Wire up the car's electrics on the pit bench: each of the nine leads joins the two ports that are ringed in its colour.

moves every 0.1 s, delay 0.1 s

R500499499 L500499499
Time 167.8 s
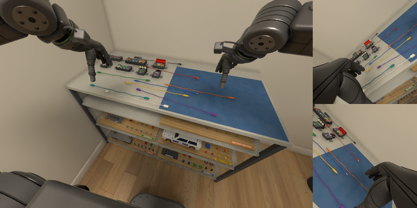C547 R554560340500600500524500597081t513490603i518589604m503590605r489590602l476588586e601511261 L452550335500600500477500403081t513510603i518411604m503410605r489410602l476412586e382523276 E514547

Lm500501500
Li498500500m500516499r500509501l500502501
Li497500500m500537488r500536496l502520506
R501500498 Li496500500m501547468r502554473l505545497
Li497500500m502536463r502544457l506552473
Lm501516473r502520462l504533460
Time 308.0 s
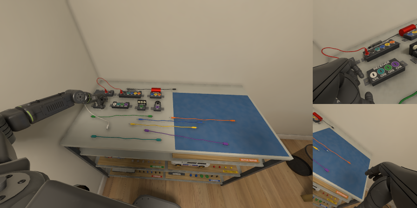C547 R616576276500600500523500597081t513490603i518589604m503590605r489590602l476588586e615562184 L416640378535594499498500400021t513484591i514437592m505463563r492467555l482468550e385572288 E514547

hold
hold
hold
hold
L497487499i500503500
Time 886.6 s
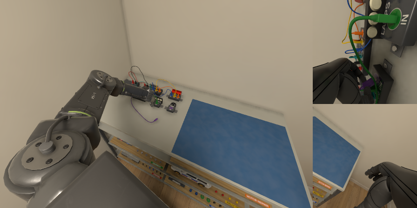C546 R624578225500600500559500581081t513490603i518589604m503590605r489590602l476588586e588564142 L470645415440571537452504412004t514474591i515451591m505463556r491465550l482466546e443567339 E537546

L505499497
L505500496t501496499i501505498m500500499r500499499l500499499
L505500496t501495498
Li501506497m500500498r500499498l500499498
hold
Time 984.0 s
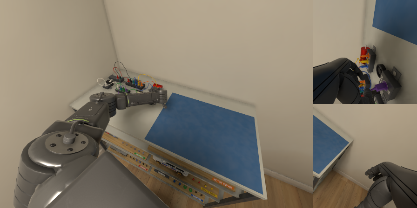C546 R624578225500600500559500581081t513490603i518589604m503590605r489590602l476588586e588564142 L489636404438571533458506409011t514477591i514444591m505464562r491466555l482468550e442586332 E537546

L510482494
L508486495
L504491497
L501496498
hold
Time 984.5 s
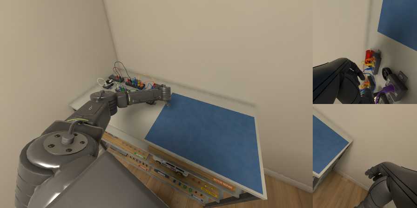C546 R624578225500600500559500581081t513490603i518589604m503590605r489590602l476588586e588564142 L492631402438571533458506409011t514477591i514444591m505464562r491466555l482468550e443584333 E537546

hold
hold
L505490497t499506500i499494500e505470513
L509480495t499511500i499489500e508447520
L502468495499501499500t498511500i499490500e501437520
L490461496497502497500e482449509
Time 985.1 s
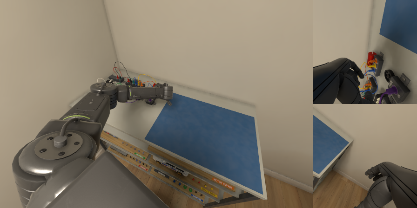C546 R624578225500600500559500581081t513490603i518589604m503590605r489590602l476588586e588564141 L494626401438571534457506410025t513486591i513435592m505464562r491466555l482468550e444572338 E537546

L472461499494505493500t500503500e462463499
L456465503492508491500
L444472507491509489500
L439474509490510488500
L438476510490510488500
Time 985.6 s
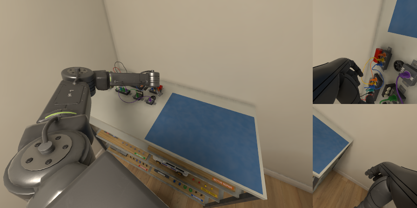C546 R624578225500600500559500581081t513490603i518589604m503590605r489590602l476588586e588564142 L478613403451581531449502414028t513489591i513433591m505464562r491466555l482468550e423559333 E537546

L438477510491510488500
L438481510495509488500
L437486510500506488500
L436493510506503488500
L435499510511500488500
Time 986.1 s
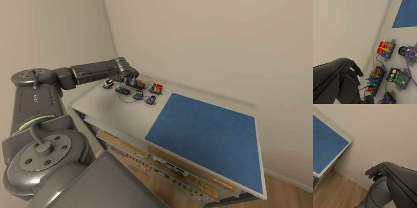C546 R624578226500600500559500581081t513490603i518589604m503590605r489590602l476588586e588564142 L452606407470590532440508421028t513489591i513433591m505464562r491466555l482468550e403554319 E537546

L436503510514498488500
L439505510515498489500
L444506509514498490500
L451505508512498491500
L459504506510498492500
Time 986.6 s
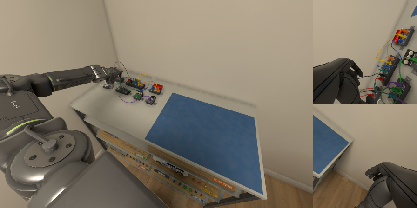C546 R624578226500600500559500581081t513490603i518589604m503590605r489590602l476588586e588563142 L428608412483586548445532423028t513489591i513433591m505464562r491466555l482468550e394552309 E537546

L467503504508499494500
L478502503505499496500
L489501501
hold
hold
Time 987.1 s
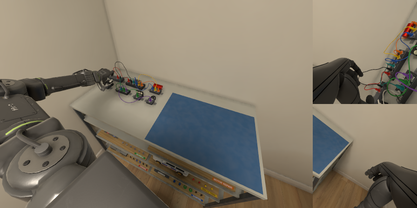C546 R624578226500600500559500581081t513490603i518589604m503590605r489590602l476588586e589563142 L419609414487583554448541425028t513489591i513433591m505464562r491466555l482468550e393554307 E537546

hold
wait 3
L501499498
hold
hold
L500499499
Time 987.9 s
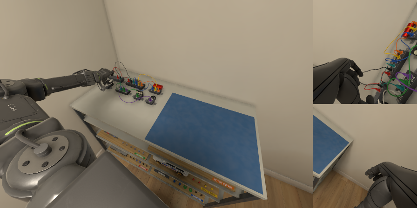C546 R624578226500600500559500581081t513490603i518589604m503590605r489590602l476588586e588563142 L419609414487583554449541425028t513489591i513433591m505464562r491466555l482468550e393554307 E537546

hold
hold
hold
hold
hold
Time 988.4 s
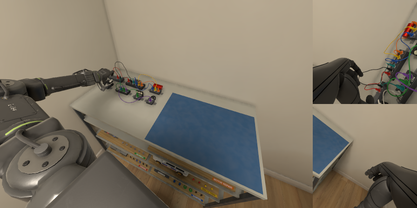C546 R624578226500600500559500581081t513490603i518589604m503590605r489590602l476588586e588563142 L419609414487583554448541425028t513489591i513433591m505464562r491466555l482468550e393554307 E537546

hold
hold
hold
hold
hold
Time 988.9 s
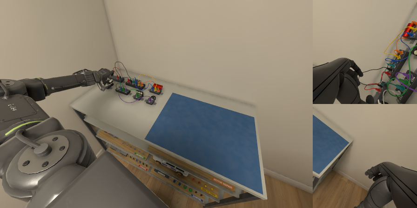C546 R624578226500600500559500581081t513490603i518589604m503590605r489590602l476588586e588563142 L419609414487583554448541425028t513489591i513433591m505464562r491466555l482468550e393554307 E537546

done
